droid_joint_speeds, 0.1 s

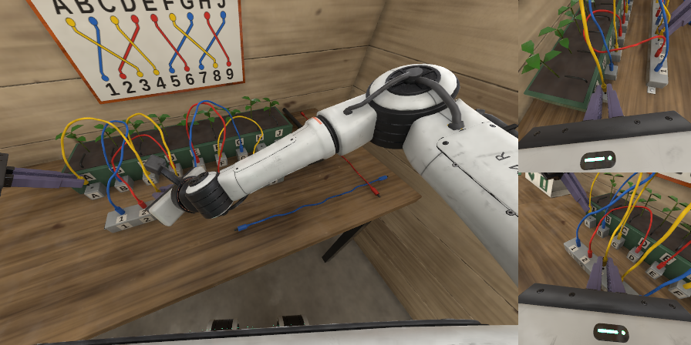R joints 97 -4 -113 101 -151 40 87, 428 248 79, 44 69 -57, 85 -53 0, 11. L joints 86 86 -97 70 -41 67 -81, 484 504 79, 43 -56 -71, -79 -62 0, 12. Torso joints 316. Base. Camera 148 -4 463, 67 -3 -74, -5 -100 0

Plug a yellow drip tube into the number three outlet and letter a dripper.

[-0.15, -0.01, -0.03, -0.06, -0.14, 0.01, 0.00, 1.00, -0.12, -0.04, -0.04, -0.07, 0.11, -0.08, -0.14, 1.00, 0.000, 0.000, 0.000, 0.00]
